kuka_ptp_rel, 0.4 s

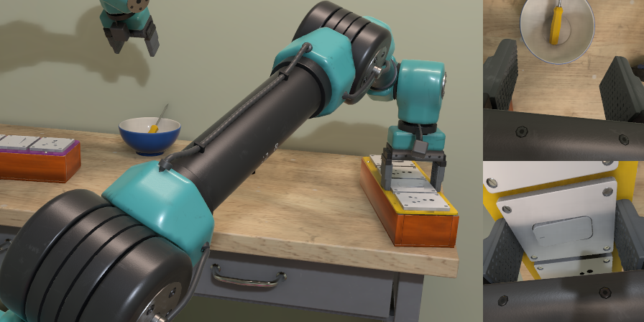R joints -3 66 48 -22 69 -20, 830 -255 77, -1 0 -100, -52 86 0, 82. L joints 2 39 78 -45 32 -143, 821 392 267, 57 13 -81, 23 -97 1, 75. Camera -400 -595 506, 82 48 -31, 51 -86 3

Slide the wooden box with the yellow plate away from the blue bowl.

R: PTP_REL {A1 0.74, A2 -0.29, A3 0.03, A4 0.17, A5 -0.36, A6 6.24}
R: GRIP(71.8)
